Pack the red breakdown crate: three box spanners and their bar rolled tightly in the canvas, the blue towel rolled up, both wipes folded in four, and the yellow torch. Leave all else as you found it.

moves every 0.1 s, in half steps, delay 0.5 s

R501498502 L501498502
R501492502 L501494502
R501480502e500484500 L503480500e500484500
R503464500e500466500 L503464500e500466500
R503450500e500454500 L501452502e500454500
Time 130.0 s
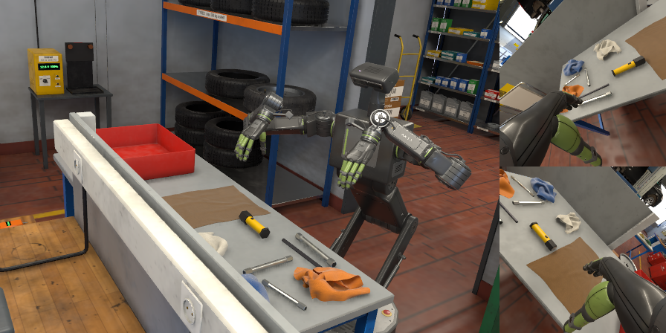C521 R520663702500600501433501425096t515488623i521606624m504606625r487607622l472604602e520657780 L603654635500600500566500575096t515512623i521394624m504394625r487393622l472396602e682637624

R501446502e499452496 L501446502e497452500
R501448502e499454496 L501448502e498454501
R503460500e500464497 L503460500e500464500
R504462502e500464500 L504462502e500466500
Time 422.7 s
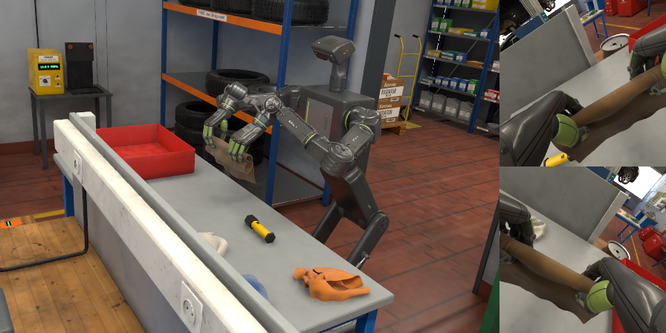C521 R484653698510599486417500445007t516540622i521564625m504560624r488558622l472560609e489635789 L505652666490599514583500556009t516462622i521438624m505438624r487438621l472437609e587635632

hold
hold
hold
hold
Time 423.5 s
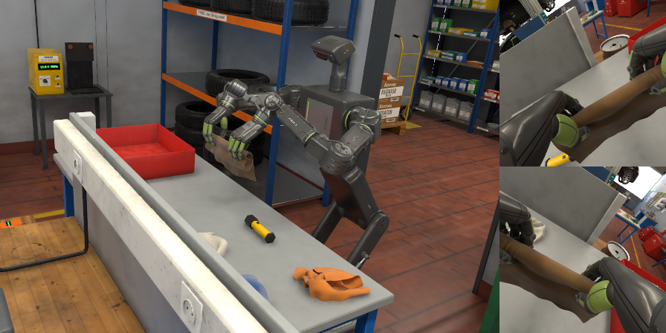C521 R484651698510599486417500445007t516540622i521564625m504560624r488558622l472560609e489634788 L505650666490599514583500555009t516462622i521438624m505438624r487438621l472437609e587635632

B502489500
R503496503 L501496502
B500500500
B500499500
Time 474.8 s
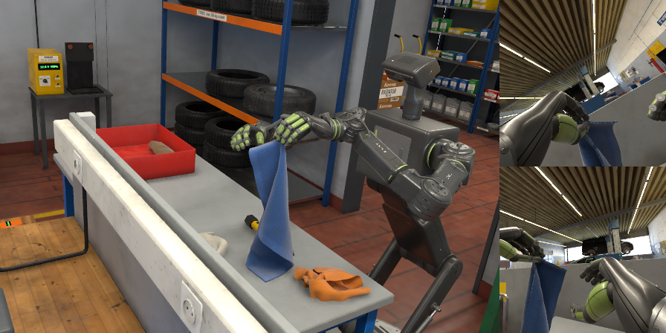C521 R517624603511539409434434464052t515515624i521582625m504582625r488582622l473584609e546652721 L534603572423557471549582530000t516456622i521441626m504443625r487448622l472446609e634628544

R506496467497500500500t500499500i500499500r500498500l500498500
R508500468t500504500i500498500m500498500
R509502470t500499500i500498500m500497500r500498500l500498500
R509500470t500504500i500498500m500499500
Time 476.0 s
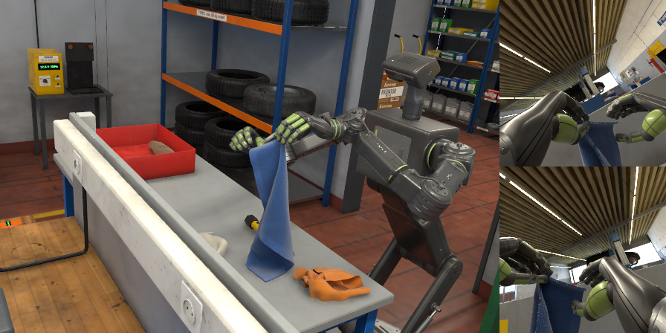C521 R517615579515512402434427481040t515520624i521575625m504575625r488576622l473578609e548659694 L535603571423556471549582530000t516456622i521441626m504443625r487448622l472446609e634628544

hold
hold
hold
hold
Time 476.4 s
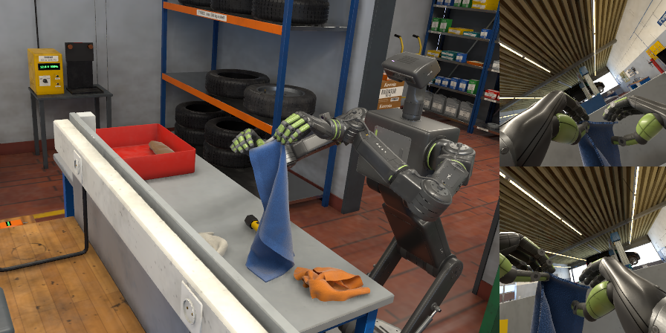C521 R517616576515512402434427481040t515519624i521574625m504575625r488575622l473577609e548660692 L535603571423556471549582530000t516456622i521441626m504443625r487448622l472446609e634628544

hold
hold
hold
hold
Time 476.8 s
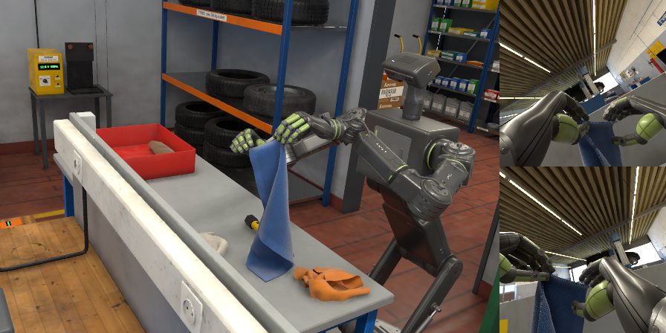C521 R517616576515512402434427481040t515519624i521574625m504575625r488575622l473577609e548660692 L535603571423556471549582530000t516456622i521441626m504443625r487448622l472446609e634628544

R503498500t500502500i500498500m500497500r500497499l500497500
R504498499t500504500m500499500r500494500l500495500
R503496497t501514498i500493499m500496499r500495500
Rt500503500i500498500m500499500
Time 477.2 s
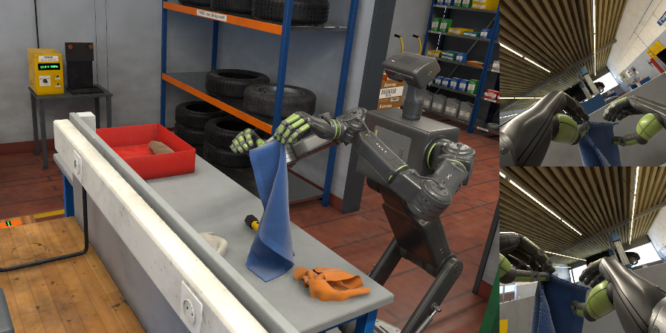C521 R517616576515512402434427481040t515519624i521574625m504575625r488575622l473577609e548660692 L535603571423556471549582530000t516456622i521441626m504443625r487448622l472446609e634628544

Rt501512497i500493499m500495499
Rt500499501i500498501m500496501r500497500l500497500
R506498501i500499500m500499500
R504498499t500506499i500496499m500498499r500495500l500495500
Rt500501500i500498500m500499500
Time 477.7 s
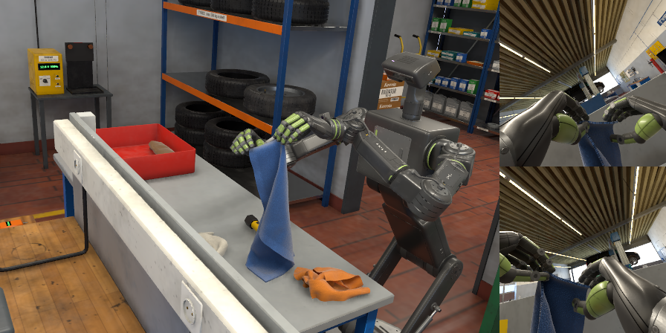C521 R517616576515512402434427481029t515527624i521570625m504572625r488570622l472573609e548659692 L535603571423556471549582530000t516456622i521441626m504443625r487448622l472446609e634628544

R503498500t501510497i500493499m500496499
Rt500496501i500502501m500499501
R503498500t500505499i500498499m500499499r500498500l500497500
R504498499t499497502i500499501m500497501r500498500
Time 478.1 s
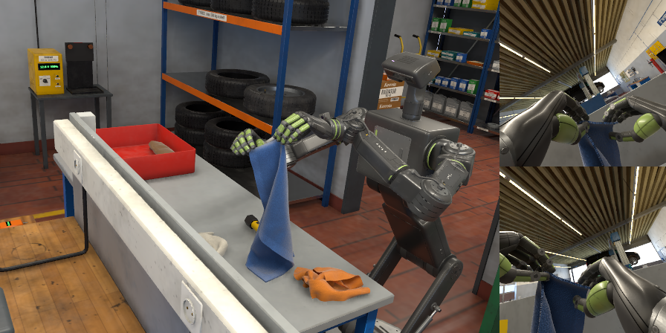C521 R517616576515512402434427481024t515529624i521567625m504568625r488568622l472571609e549660692 L535603571423556471549582530000t516456622i521441626m504443625r487448622l472446609e634628544

Rt499500500i500499500m500499500r500496500l500496500
R503498500t501510497i500493498m500496499l500497500
Rt500502500i500498500m500499500r500500499l500500501
Rt501509498i500495499m500497500r500497500l500497500
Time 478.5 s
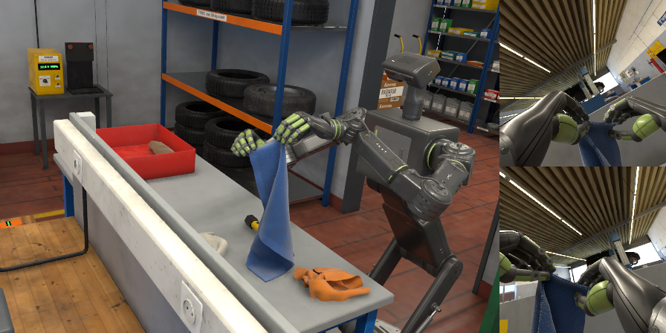C521 R517616575515512402434427481016t516534623i521564625m504566625r488565622l472567609e549660691 L535603571423556471549582530000t516456622i521441626m504443625r487448622l472446609e634628544

Rt499495502i500503501m500501501
Rt499493502m500499501r500501500l500501500
Rt499496501i500501500r500497500l500498500
R503496500t501507498i500495499m500497499l500498500
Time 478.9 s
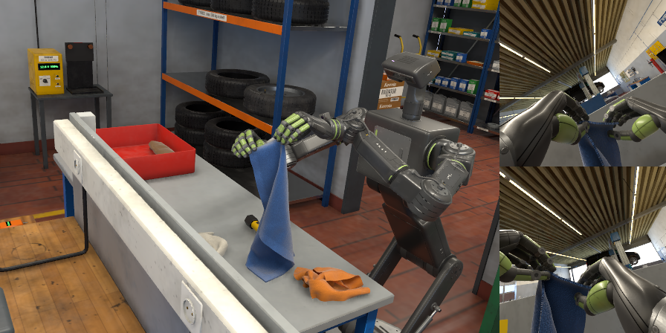C521 R517616575515512402434427481009t516538622i521560624m504563624r488561622l472563609e549660691 L535603571423556471549582530000t516456622i521441626m504443625r487448622l472446609e634628544

R504498499t502518494i500491498m500495498
R504498499t500501501i500498501m500495500r500499500
Rt500498501i500502501m499500500r500499500l500498500
Rt501509497i500494498m500498499r500498500l500498500
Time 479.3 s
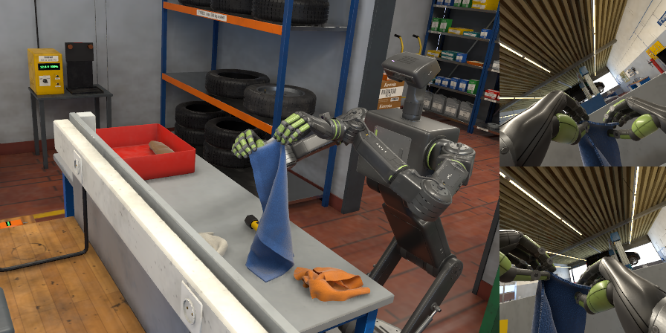C521 R517616575515512402434427481012t515535624i521561625m504563626r488560622l472562609e549660691 L535603571423556471549582530000t516456622i521441626m504443625r487448622l472446609e634628544

Rt503522490i499488495m500494497r500497500l500496500
Rt502518492i499490496m501494498
R503498500t503523489i499487495m500494498
Rt503524489i500486495
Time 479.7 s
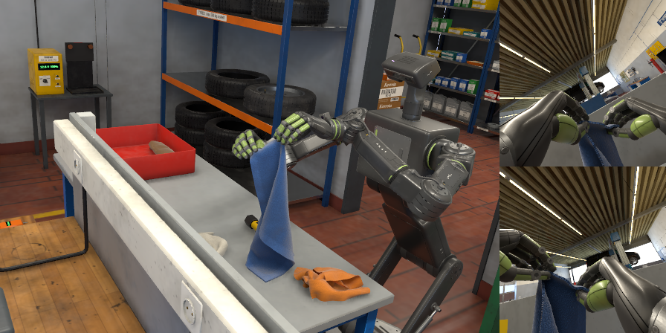C521 R517616575515512402434427481003t515540623i521558625m504558625r488557622l472559609e549660691 L535603571423556471549582530000t516456622i521441626m504443625r487448622l472446609e634628544

Rt503524488
R503498500t503524488i499485494m501494498r500499500
Rt503524488i498484494l500499500
hold
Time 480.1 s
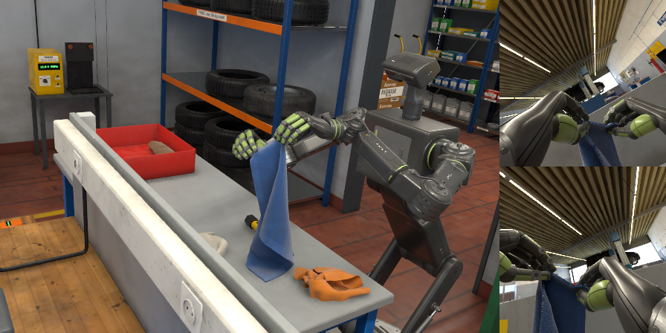C521 R517616575515512402434427481000t515542622i520557624m504556624r488554622l472555609e549660690 L535603571423556471549582530000t516456622i521441626m504443625r487448622l472446609e634628544

Rm500493497r500499500
Ri500484493r500499500
hold
hold
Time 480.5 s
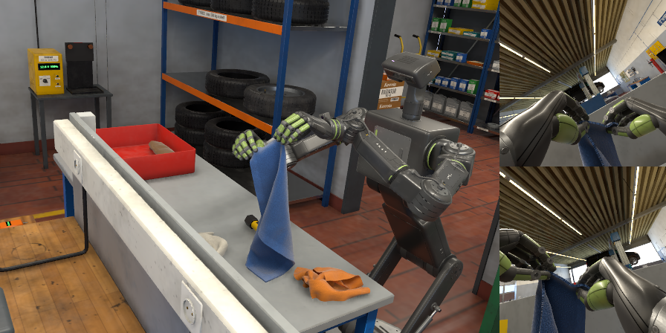C521 R517616574515512402434427481000t515543622i521557625m504556624r488553622l472555609e549659690 L535603571423556471549582530000t516456622i521441626m504443625r487448622l472446609e634628544

L504498502t501485494i499514495m500505498r500499500
L506498501t500496498i500507497m500501499r500496500l500496500
L507498499t499507501i500501499m500498500r500492500l500494500
Lt499509502i500500499m500498500l500494500
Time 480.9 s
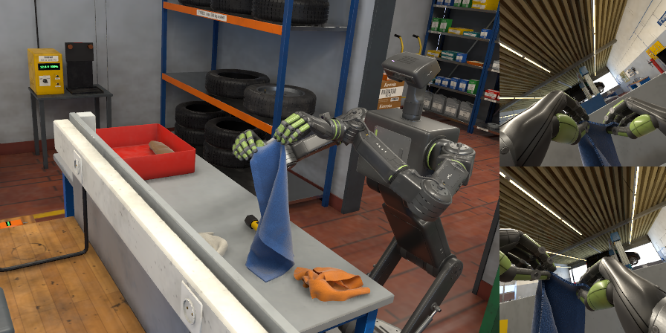C521 R517616574515512402434427481000t515543622i520557625m504556624r488552622l472554609e549659690 L535603571423556471549582530000t516456622i521441626m504443625r487448622l472446609e634628544

R503496500 L507498499t499513502i500495500m500494501r500492500l500493500
L507498499t500509502i500496501m500496501r500496500
R504494502501500502500 L513498497t500507500i500494500m500494500r500494500l501493500
R504490505503500503500 L521500494t500501500i500498500m500498500r500498500l501497500
R503484507505502506500 L528502487t500504500i500495500m500494500r500494500l500494500
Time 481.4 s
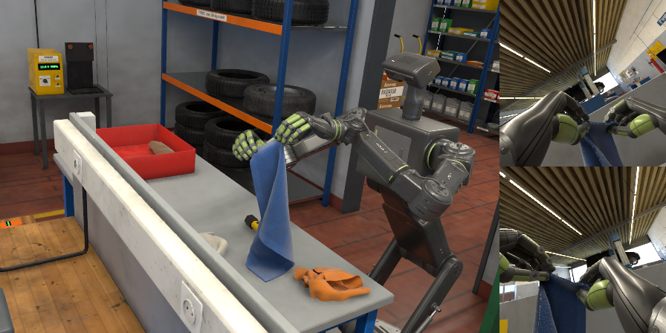C521 R517616574515512402434427481000t515543622i520557625m504556624r488552622l472554609e549659690 L535603571423556471549582530001t516459623i521442625m504443624r487445622l472443609e634628543

R503480510509502508500 L536504481t500502500i500498500m500498500r500498500l500497500
R502474512510502510500 L545506476t500506500i500494500m500494500r500494500l500493500
R502470512512502511500 L554508471t500502500i500498500m500499500r500499500l500498500
R500468513513502513500 L557510469t500507500i500493500m500493500r500493500l500494500e561508476
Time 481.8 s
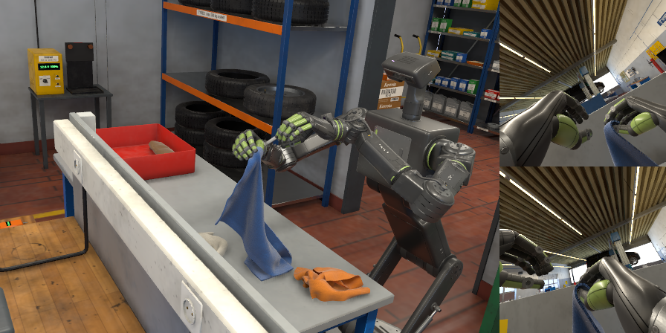C521 R517616574515513402435427481000t515543622i520557625m504556624r488552622l472554609e549659690 L537603571423556471549582530018t515470625i521437626m504438625r487437622l472436609e636629543

R501468514513504513500 L557510469t500502500i500498500m500498500r500498500l500499500e565504478
R503468516514504511500 L556512470503500500500t500507500i500493500m500493500r500493500l500493500e567506481
R504466515513506510500 L554516474504502499500t500502500i500498500m500498500r500499500l500498500e570508484
R501468514512508511500 L549526478506504498500t500506500i500495500m500495500r500495500l500494500e572508488
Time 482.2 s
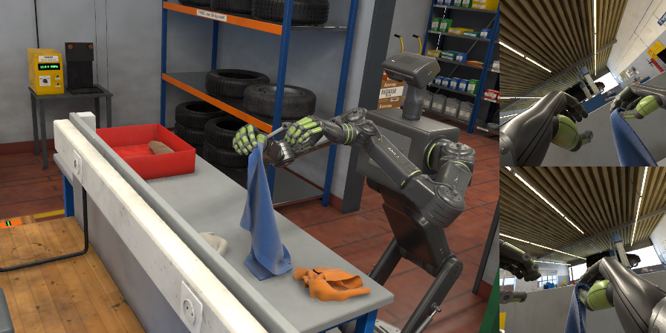C521 R517613576513519403438425477000t515543622i520557625m504556624r488552622l472554609e546655692 L544605567423556471548582530026t515473624i521433625m504433625r487432622l472430609e643630539

R503468513510510510500 L543532480509506498500t500502500i500499500m500499500r500499500l500499500e576506489
R504466515510512510500 L540540483510508497500t500504500i500496500m500496500r500496500l500496500e571508496
R507466515509512508500 L537544488512510496500t501502500i500498500m500498500r500498500l500499500e571510499
R505464516509514508500 L535548489515512496500t501503500i500497500m500497500r500497500l500497500e571508504
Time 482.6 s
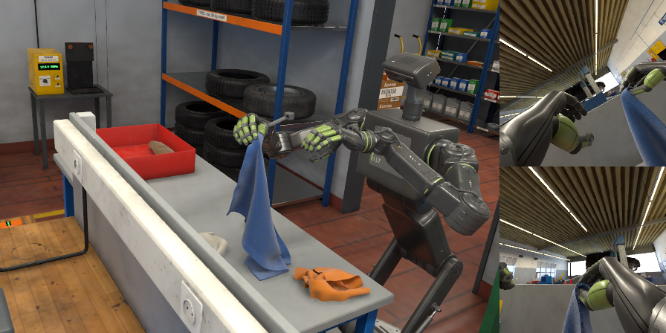C521 R517606579508530405445422471000t515543622i520557625m504556624r488552622l472554609e543647696 L556607560422556472548582531036t515478624i521428625m504428625r487427622l472426609e657632534

R505462516508516509500t503525488 L534548491516512497500e575502506
R505464516508516509500 L532552492515510496500t500502500i500498500m501498500r500498500l500498500
R504466515508516509500 L532550492515510496500t500502500i500498500r500498500l500498500
R504466515508516506500r500499500l500499500 L532550492516512495500i500498500m500498500r500498500
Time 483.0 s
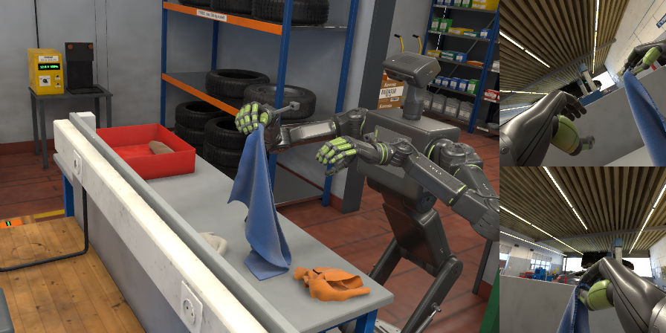C521 R517600581498539408448421468000t515543622i520557625m504556624r488552622l472554609e542643696 L566615555422559478551579533044t514483624i521424625m504424625r487424622l472421609e674634532

R505466516508516506500i500483493 L534552491516512495500t500502500i500498500m500498500r500498500l500498500
R505464516508516509500 L534552491515512496500
R505466516509516508500 L532550492515512496500
R504476512507510505500m501492497 L522536495510508497500t500501500
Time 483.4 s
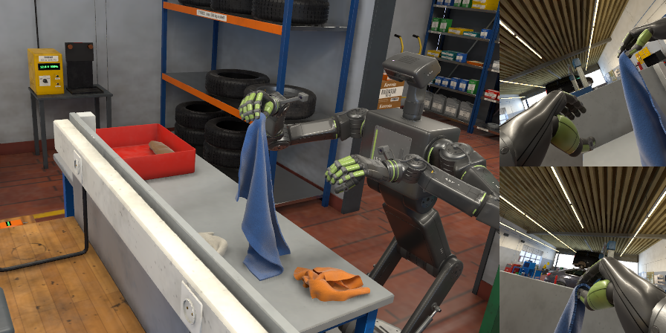C521 R517593584485544411450419468000t515544623i520557625m504556625r488552622l472554609e541639694 L573627553423563492556574537050t515485624i521421625m504421625r487421622l472418609e690634533

R501490507503504503500 L510514500
R498498504
Rt503524487
hold
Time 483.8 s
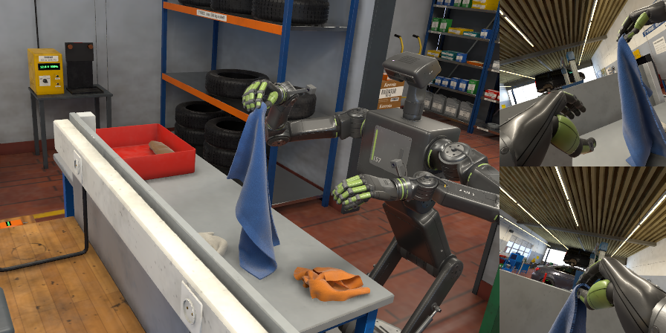C521 R517587587474548416451419469000t516544623i522557625m504556625r488551622l472553609e540634692 L579637552425566505562568540053t515487624i521419625m504419625r487419622l472416609e704631536

hold
L501496504
R501496504 L499496506
hold
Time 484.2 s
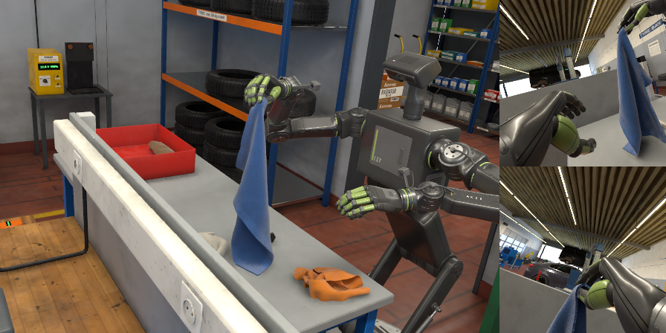C521 R518584588467550420452418469000t516544623i523557625m505556625r488551622l472553609e540631691 L583643551426566512565564541055t515488624i521419625m504419625r487418622l472416609e708629538

L498498504
hold
hold
hold
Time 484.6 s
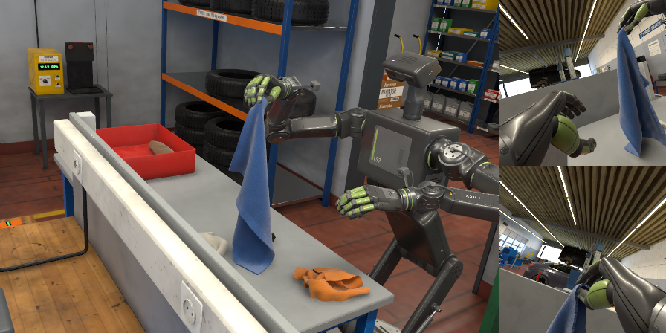C521 R518584588467550420452418469000t516544623i523557625m505556625r488551622l472553609e540631691 L583643551426566512565564541055t515488624i521419625m504419625r487418622l472416609e708629538

hold
hold
hold
hold
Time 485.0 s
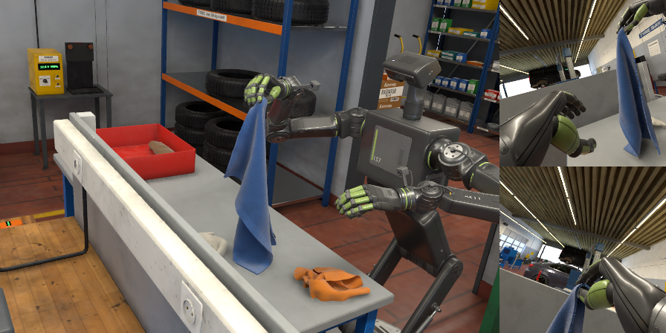C521 R517583588467550420452418469000t516544623i523557625m505556625r488551622l472553609e540631691 L582643551426566512565564541055t515488624i521419625m504419625r487418622l472416609e708630538

hold
hold
hold
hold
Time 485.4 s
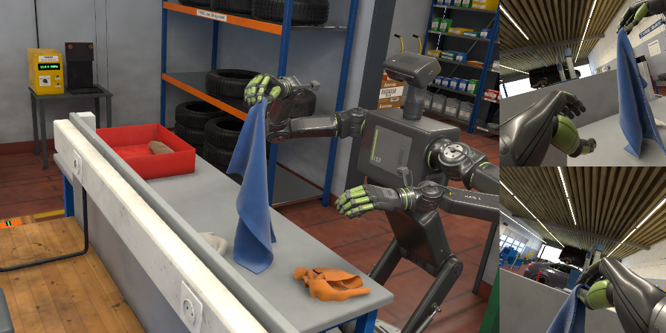C521 R517583588467550420452418469000t516544623i523557625m505556625r488551622l472553609e540631691 L582643551426566512565564541055t515488624i521419625m504419625r487418622l472416609e708630538

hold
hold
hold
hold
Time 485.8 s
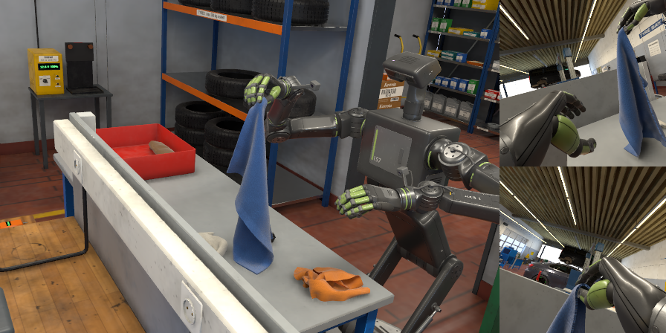C521 R517583588467550420452418469000t516544623i523557625m505556625r488551622l472553609e540631691 L582643551426566512565564541055t515488624i521419625m504419625r487418622l472416609e708630538

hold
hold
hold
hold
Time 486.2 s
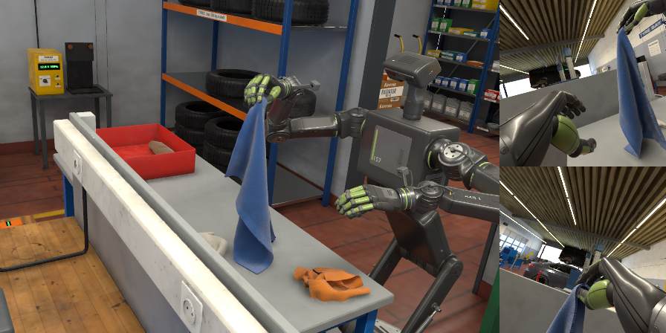C521 R517583588467550420452418469000t516544623i523557625m505556625r488551622l472553609e540631691 L582643551426566512565564541055t515488624i521419625m504419625r487418622l472416609e708630538

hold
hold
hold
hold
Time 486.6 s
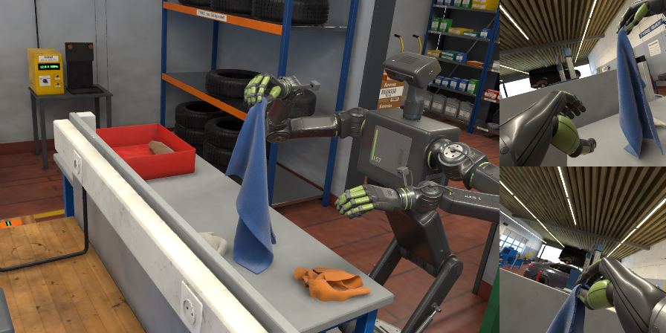C521 R517583588467550420452418469000t516544623i523557625m505556625r488551622l472553609e540631691 L582643551426566512565564541055t515488624i521419625m504419625r487418622l472416609e708630538

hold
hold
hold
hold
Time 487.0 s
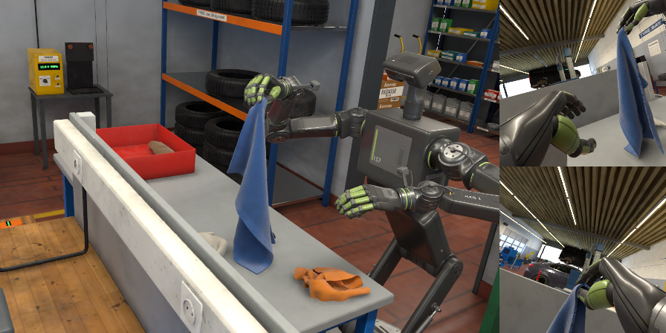C521 R517583588467550420452418469000t516544623i523557625m505556625r488551622l472553609e540631691 L582643551426566512565564541055t515488624i521419625m504419625r487418622l472416609e708630538

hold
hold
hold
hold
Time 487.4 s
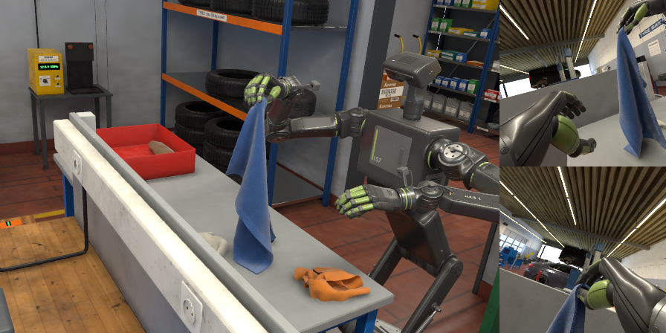C521 R517583588467550420452418469000t516544623i523557625m505556625r488551622l472553609e540631691 L582643551426566512565564541055t515488624i521419625m504419625r487418622l472416609e708630538

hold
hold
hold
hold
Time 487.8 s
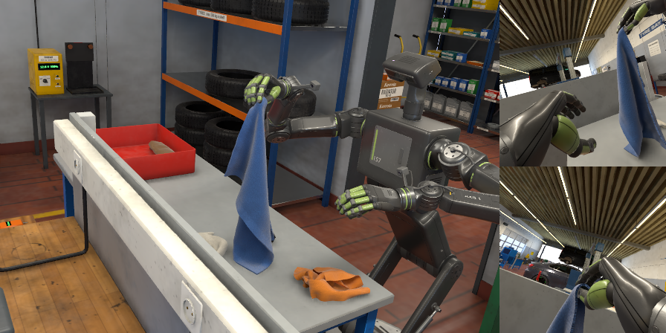C521 R517583588467550420452418469000t516544623i523557625m505556625r488551622l472553609e540631691 L582643551426566512565564541055t515488624i521419625m504419625r487418622l472416609e708630538

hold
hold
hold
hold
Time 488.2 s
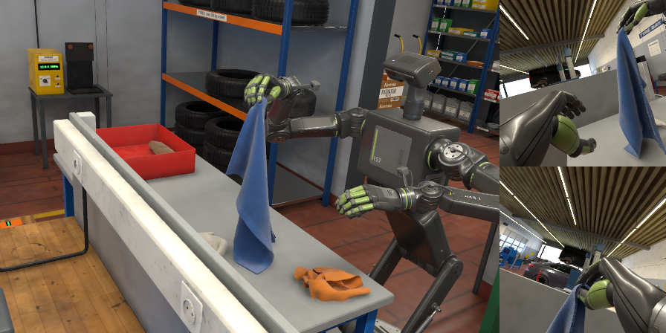C521 R517583588467550420452418469000t516544623i523557625m505556625r488551622l472553609e540631691 L582643551426566512565564541055t515488624i521419625m504419625r487418622l472416609e708630538

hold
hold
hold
R508486509503488500500 L504492505501500502500
R515476516506478501500 L508488506501502502500
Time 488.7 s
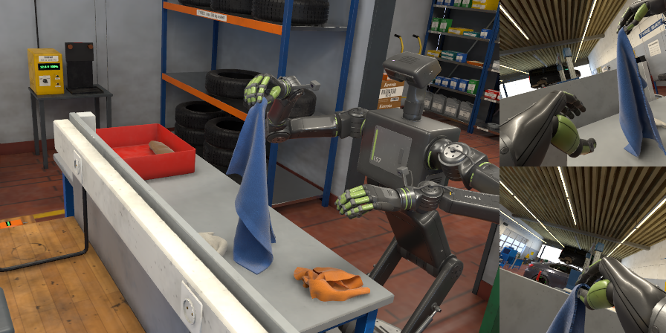C521 R517583588467550420452418469000t516544623i523557625m505556625r488551622l472553609e540631691 L582643551426566512565564541055t515488624i521419625m504419625r487418622l472416609e708630538

R519470520506474501500 L509486508501504502500
R518472519506472501500 L509484508503504503500
R517472517507472502500e496468524 L508484506504502502500
R518472516507474502500e500466518 L508486506503502500500
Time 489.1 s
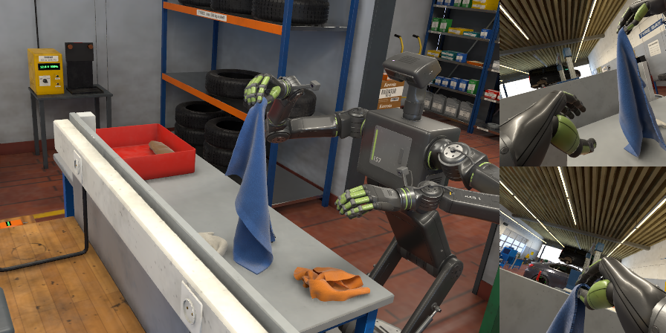C521 R518583588468550420452418468000t516544623i523557625m505556625r488551622l472553609e540631691 L582643551426566512565564541055t515488624i521419625m504419625r487418622l472416609e708630538

R518472516506474501500 L508486506501504502500
R518474516506472501500 L508488506503504503500
R518474516506472501500 L508488506504502502500
R521474516507472502500 L508484506504502502500
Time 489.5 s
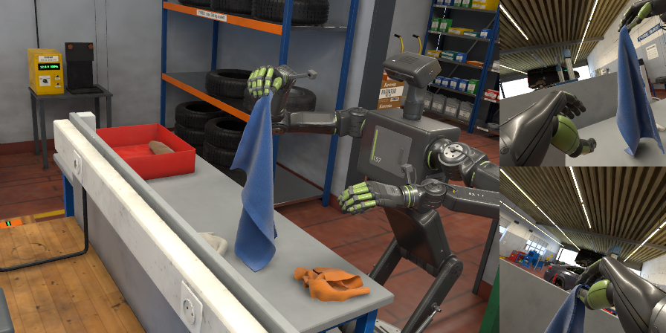C521 R522578592484554417460420456000t516544623i523557625m505556625r488551622l472553609e539625697 L584640552425565515564565541055t515488624i521419625m504419625r487418622l472416609e710628538

R522478518505472503500 L508484506503504503500
R522482518503474503500 L509486505503504503500
R524486517504474505500 L508488504504504502500
R524490517504472505500 L508488506504504502500
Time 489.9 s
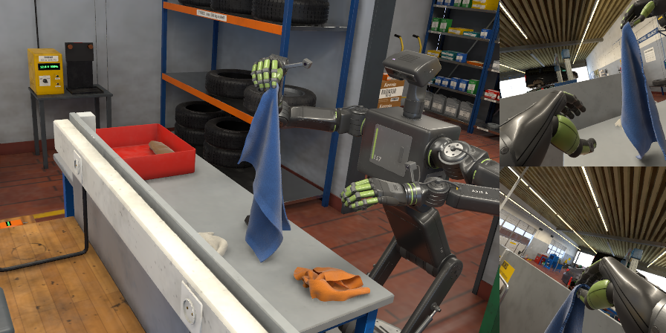C521 R526572595500558418471422445000t516544623i523557625m505555625r488551622l472553609e539619699 L586638553425564518565564541055t515488624i521419625m504419625r487418622l472416609e711625539

R524492519504472505500 L507488505503504503500e505502503
R525494518504474505500 L507488505503504503500
R525494518504474505500 L507488505505504503500
R525492518504474505500 L508486506505504503500
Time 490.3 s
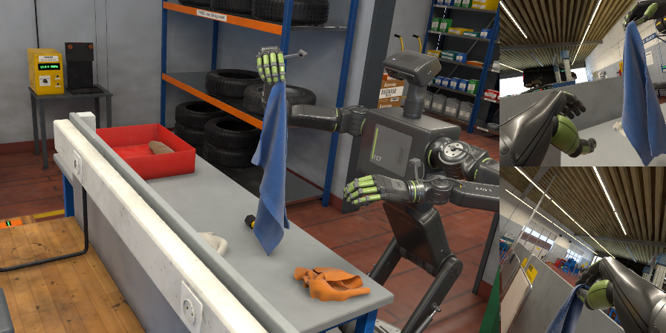C521 R531568598515561422485423438000t516544623i523557625m505555625r488551622l472553609e539616696 L587635554424562522564564541055t515488624i521419625m504419625r487418622l472416609e713623540

R524494519504474505500 L507490505504504502500
R525494518502474506500 L508490506504506502500
R525494518502474506500 L507488505505504503500
R525494518504474505500 L507488505505504503500
